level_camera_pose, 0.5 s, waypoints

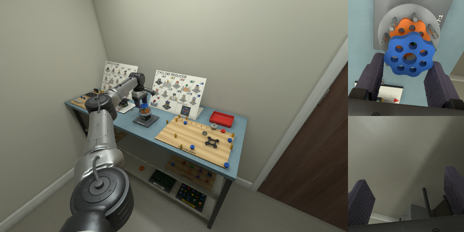R 261 291 -490, 0 100 0, 10 0 -99, 94. L -220 453 790, 1 100 0, -49 0 -87, 56. Base. Head 84 35. Camera 583, 0 57 82, 100 0 0
R565573128500600500510500401094 L445613448501600500451500413056 B500500500 E500500

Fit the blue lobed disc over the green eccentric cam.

L444619448509599495451500413051
